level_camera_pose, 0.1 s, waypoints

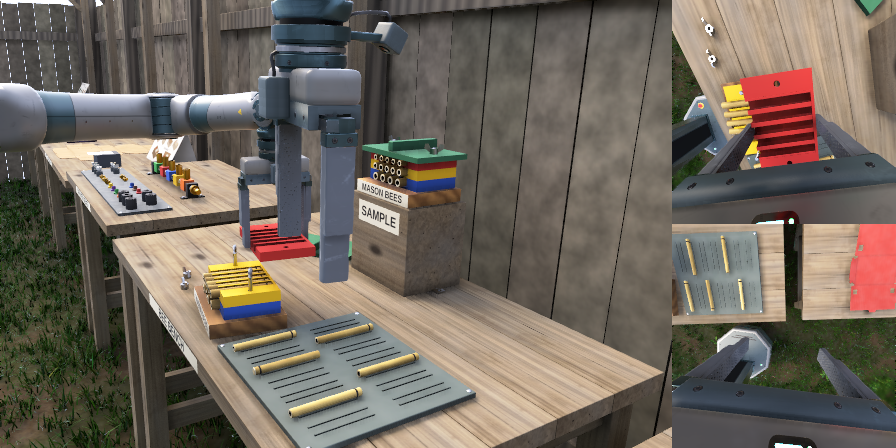R -23 174 535, 0 100 0, 35 0 -94, 128. L -116 354 1122, 0 100 0, 93 0 36, 110. Base. Camera 495, 1 28 96, 100 -2 0
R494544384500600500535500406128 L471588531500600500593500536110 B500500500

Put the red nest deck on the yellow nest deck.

R494543384500600500535500406128 L472588529500600500593500536098
